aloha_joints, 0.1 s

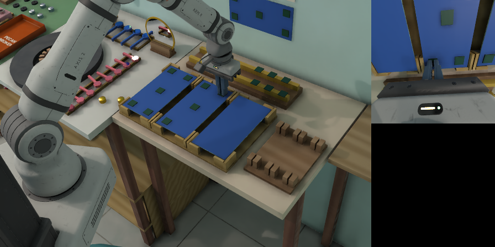R joints 39 43 98 0 39 -13, 495 -359 42, 0 0 -100, 45 90 0, 5. Torso joints 523. Base. Camera -527 -578 962, 67 23 -71, 22 -97 -11
[0.689, 0.759, 1.705, -0.003, 0.680, -0.224, 0.04, 0.523, 0.000, 0.000, 0.000]

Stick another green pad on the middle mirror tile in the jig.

[0.688, 0.753, 1.666, -0.003, 0.723, -0.224, 0.31, 0.523, 0.000, 0.000, 0.000]
